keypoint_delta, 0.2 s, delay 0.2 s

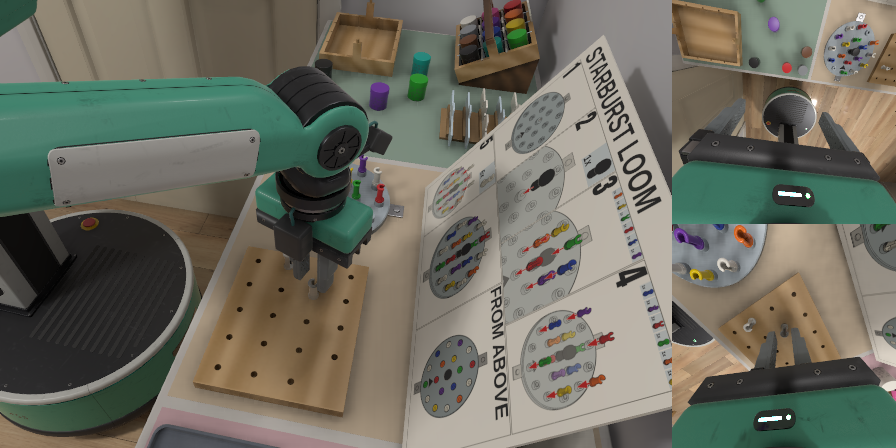R -8 446 335, 0 100 0, 84 0 -54, 22. L -45 183 739, 0 100 0, -22 0 -98, 110. Camera 1302, 3 73 68, 100 -4 0

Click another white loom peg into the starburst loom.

R501524499 L500500500
